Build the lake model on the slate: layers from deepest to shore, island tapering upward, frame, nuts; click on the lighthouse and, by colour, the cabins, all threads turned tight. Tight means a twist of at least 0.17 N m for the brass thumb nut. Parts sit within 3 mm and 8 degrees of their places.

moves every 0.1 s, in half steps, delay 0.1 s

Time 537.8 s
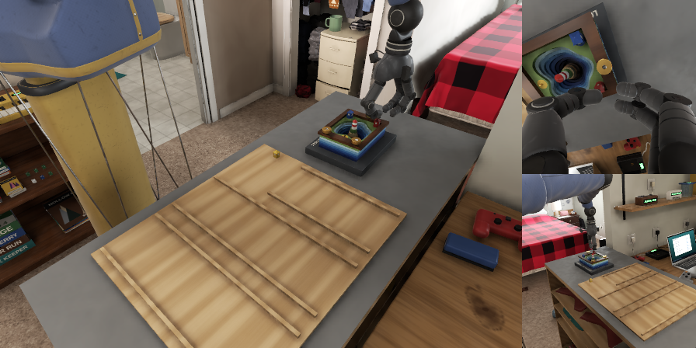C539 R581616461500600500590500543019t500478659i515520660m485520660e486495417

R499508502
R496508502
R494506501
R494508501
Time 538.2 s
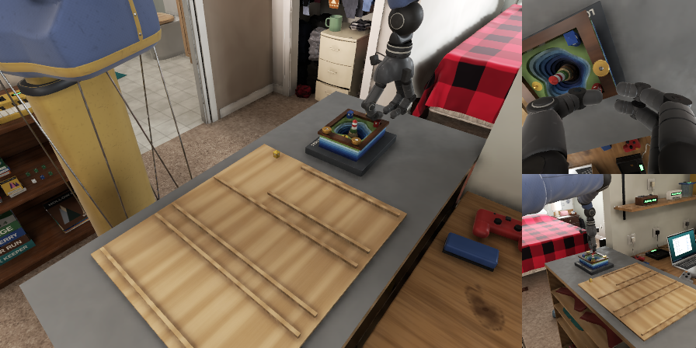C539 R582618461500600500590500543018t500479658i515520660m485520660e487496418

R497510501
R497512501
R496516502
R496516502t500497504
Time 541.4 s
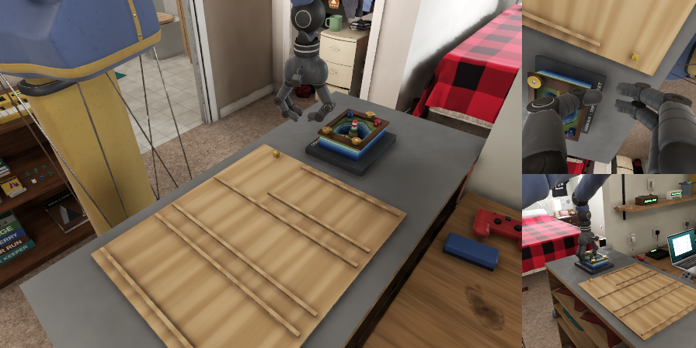C539 R521611450501600500407500538019t500479658i515520660m485520660e465460383

R441502492499434502500e484486485
R441514492499434502500e484518466
R443530492500438500500e488534463
R455554492500450500500e498560467
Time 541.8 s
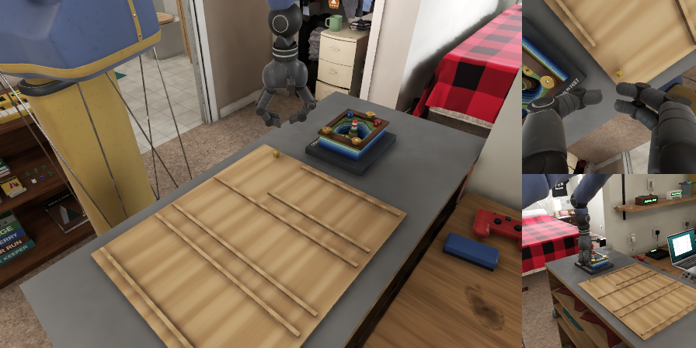C539 R508614448500600500401500488019t500479658i515520660m485520660e461459378

R469570496500466500500e505582470
R484562499500482500500e508572481
R494540501e508540496
R498516503e504518501
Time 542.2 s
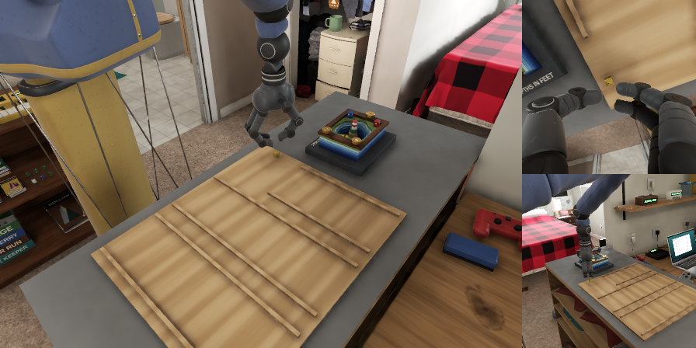C539 R503628446500600501406500466019t500479658i515520660m485520660e461473372

R497502505498500499500
hold
hold
R500498500500488500500
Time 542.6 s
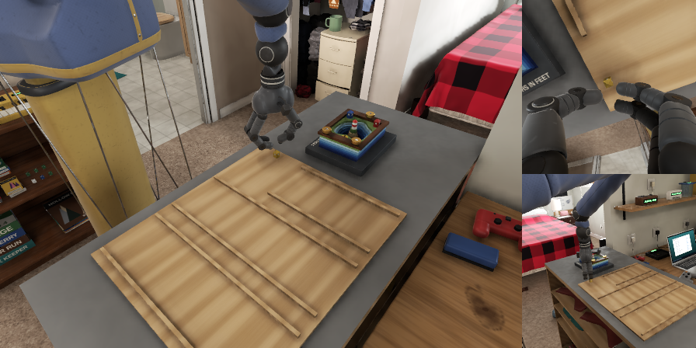C539 R502628446500600500406500466019t500479658i515520660m485520660e462474373

R500498500500472500500
R499498502500458500500e494522484
R497498501500446500500e486546467
R498498496500440500500e487540472
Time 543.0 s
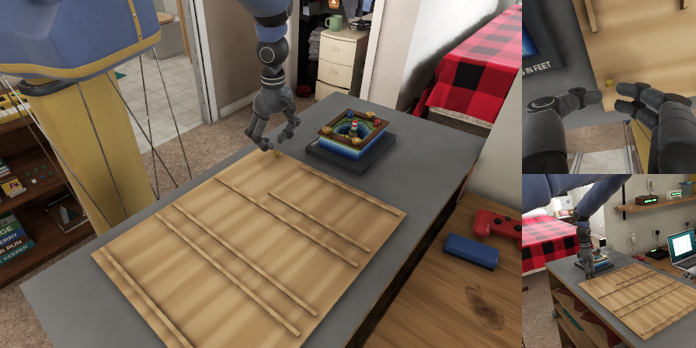C539 R502628446500600500417500444019t500479658i515520660m485520660e461474372

R498498496498440499500
R498498499498440499500
R499496502498440499500
R498498499500440500500e493520486
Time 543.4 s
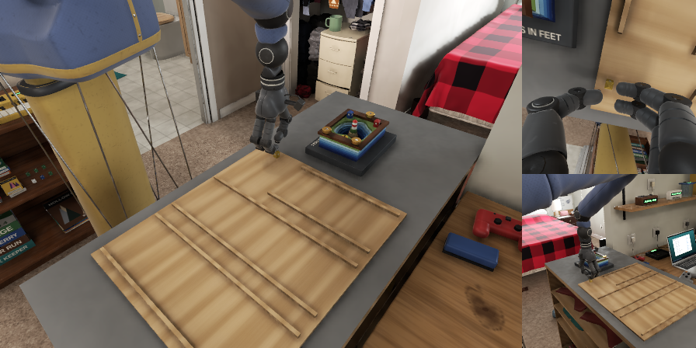C539 R502628445500600500457500410019t500479658i515520660m485520660e460476370

R498498499500440500500
R499500494500440500500
R501496498498440499500
R497498501498438499500e496508492
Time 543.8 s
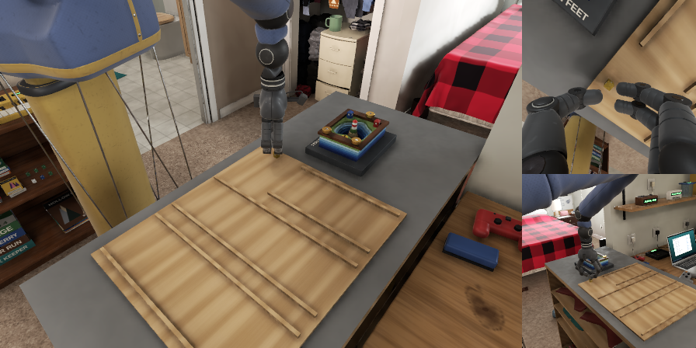C539 R502628444500600500496500400019t500479658i515520660m485520660e459478368

R497498501500442500500e490526482
R498498499500454500500
R500496500500468500500
R499496502498482499500
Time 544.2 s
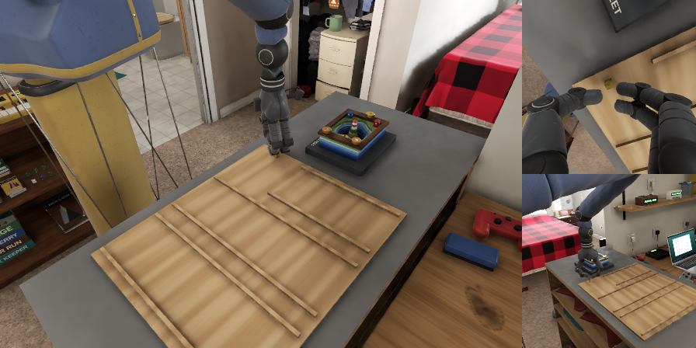C539 R502628443500600501534501406019t500479658i515520660m485520660e458479367

R499498502
R499498502500500500500
hold
R499500502500502500500
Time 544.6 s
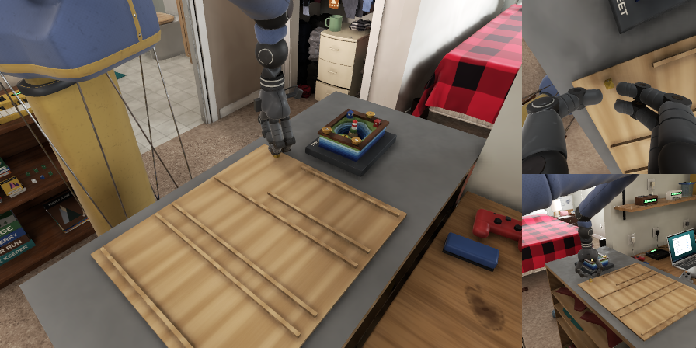C539 R502628443500600500539500408019t500479658i515520660m485520660e459478367

R498506503500510500500
R498512506500516500500
R499518504500512500500
R498522503
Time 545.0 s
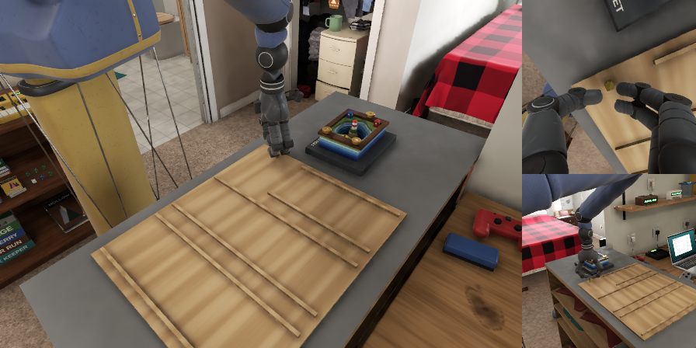C539 R502631444500600500532500405019t500479658i515520660m485520660e459480367

R498522503500502500500
R498516503t500504500i500496500m500497501
R499506502t500505500i500495500m500496501
R499500502i500495500m500495500
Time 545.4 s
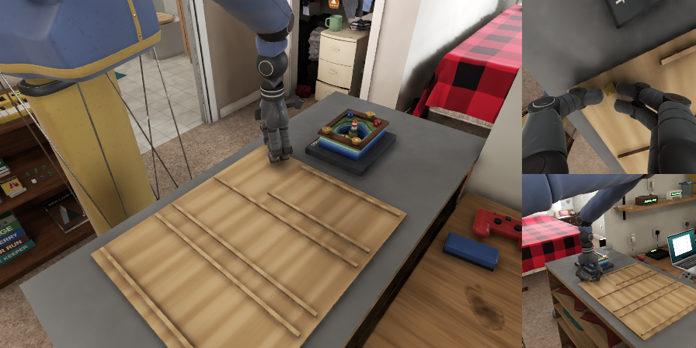C539 R502635444500600501531501405015t500481658i515518660m485518660e460484367

Rt500504500i500495500m500495500
Rt500503500i500495500m500495500
Rt500498500i500499500m500495500
Ri500500499m500495500
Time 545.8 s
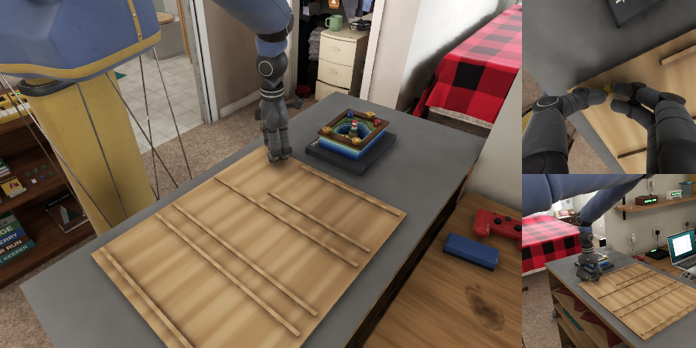C539 R502635444500600501531501405007t500484659i515514661m485512660e460484367

Rt500500499i500498499m500500499
Rt500504499i500497499m500499499
Rt500506498i500495498m500498498
Rt500507497i500494497m500496498
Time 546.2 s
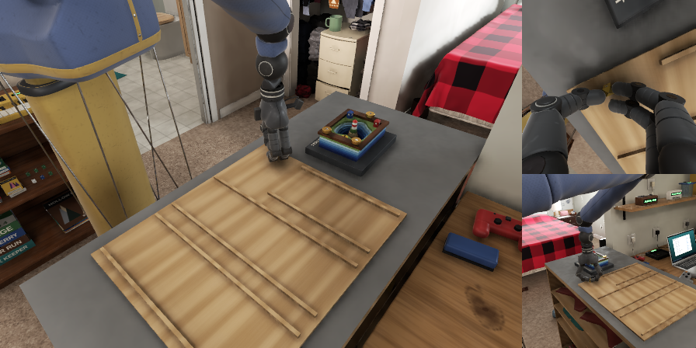C539 R502635444500600501531501405006t500484659i515514661m485509659e460484367

hold
Rt500507496i500492496m500497499
hold
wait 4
R499496502
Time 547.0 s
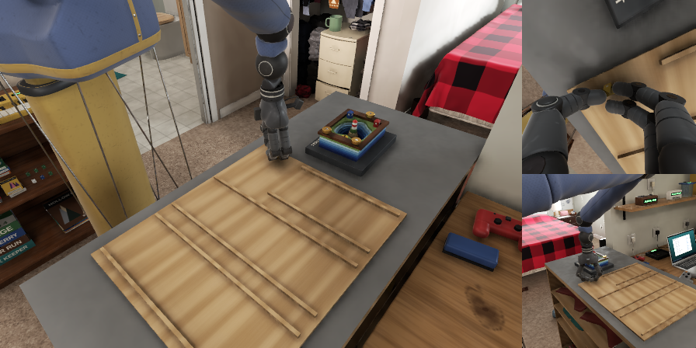C539 R502635444500600501531500405003t500484659i515514661m485505657e460484367

R499486502
R501470503
R502444504
R507420504
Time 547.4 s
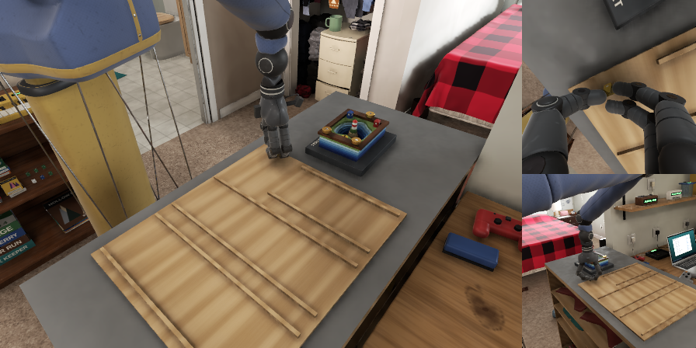C539 R502632443500600500531500405003t500484659i515514661m485505657e459482367

R528410504499498502500
R555414503499494502500
R588440508498492499500
R611468506497492501500e535484552
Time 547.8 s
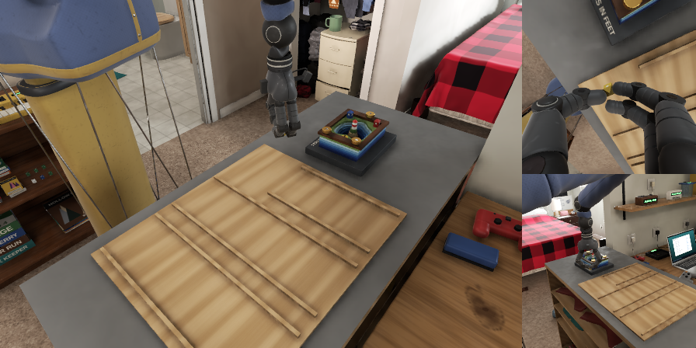C539 R509614444500600500533500405003t500484659i515514661m485505657e457470368

R623486506497490501500e547496567
R624494507495490497500
R611506506495492497500
R595512505495492497500
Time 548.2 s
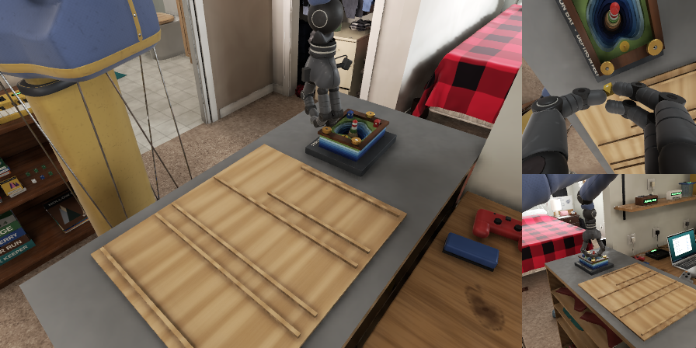C539 R535610444500600498539499408003t500484659i515514661m485505657e466468381

R562520505494494494500
R528524504494498494500
R506516502
hold
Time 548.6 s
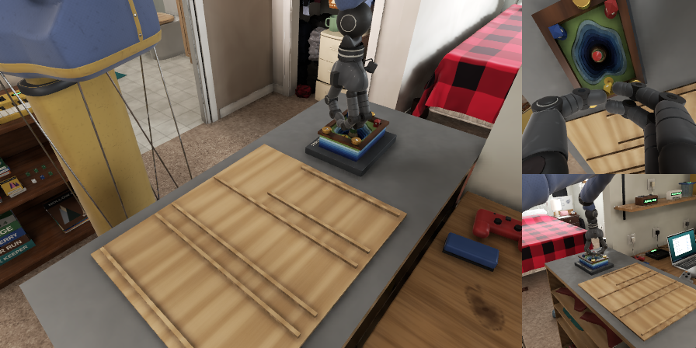C539 R550615445502600495542495410003t500485659i515514661m485505657e473473392

hold
hold
hold
R499504504t500507497i500490496
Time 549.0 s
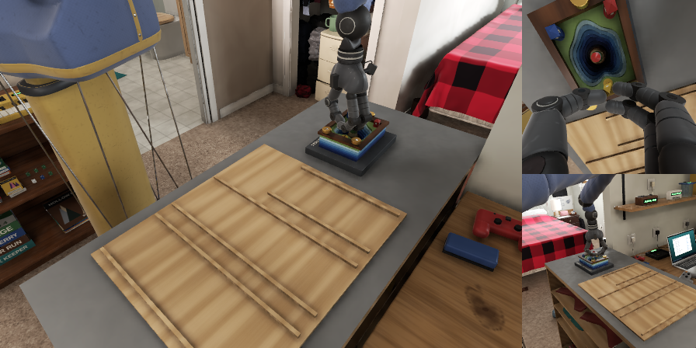C539 R550615445503600495542494410003t500485659i515514661m485505657e473473392

R497508505
R497508505
R498508503
R499506502
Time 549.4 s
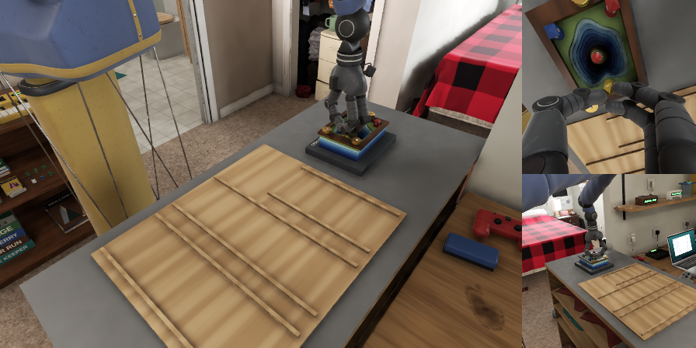C539 R550617445503600495542494410003t500485659i515514662m485505657e474474392

R499506502
R501504503
R499504504
R498504503
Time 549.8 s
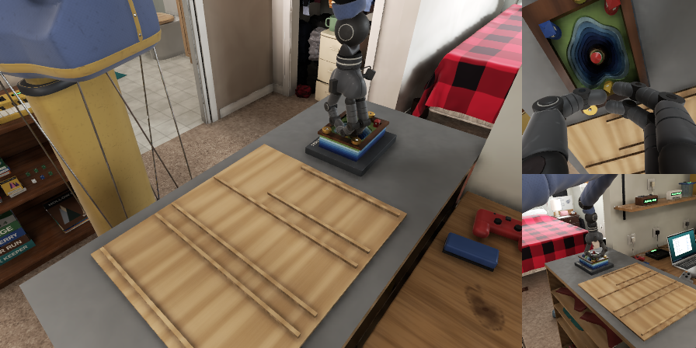C539 R550619445503600495542494410003t500485659i515514662m485505657e474475392

R498506503
Rt500507496i500489494m500499500
R499498502
R499498502
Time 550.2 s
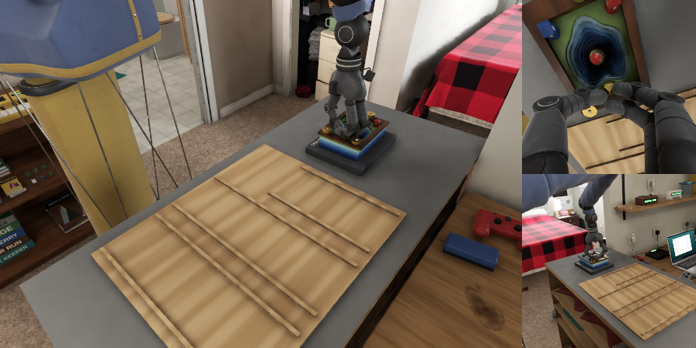C539 R550620445503600495542494410002t500485659i515514662m485505657e474476392

hold
hold
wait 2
Rt500505497i500491495
Rt500502499i500497498
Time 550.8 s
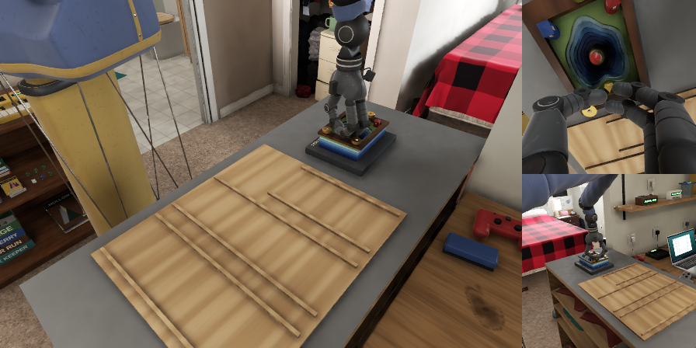C539 R550620445503600495542494410001t500485659i515514662m485504657e474476392

Rt500499500i500501500m500501500
Rt500498500i500502500m500502500
Rt500496500i500504500m500504500
Rt500495500i500505500m500505500
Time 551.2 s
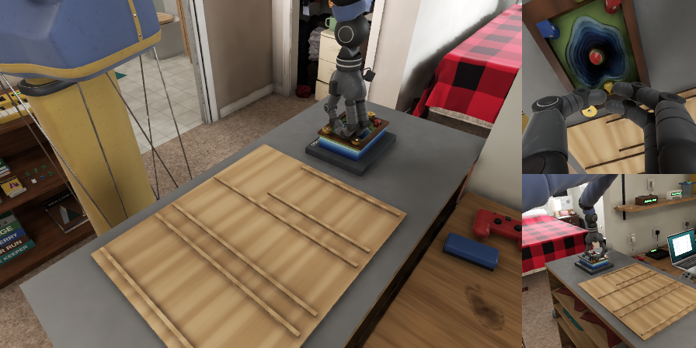C539 R550620445503600495542494410006t500483659i515516661m485506657e474476392

Rt500494500i500505500m500512502
Rt500497499i500503499m500511502
hold
Rm500504501
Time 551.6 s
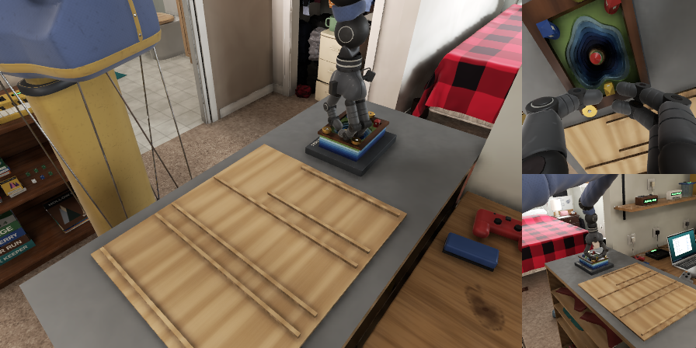C539 R550620445503600495542494410018t500478659i515520661m485517659e474476392

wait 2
R498496503
R498490503
R499482502
R499478502
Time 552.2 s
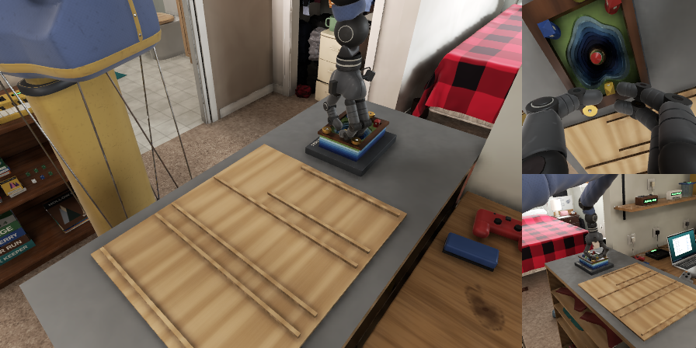C539 R550619445503600495542494410019t500478658i515520660m485519660e474475392

R498478503
R501484503
hold
hold
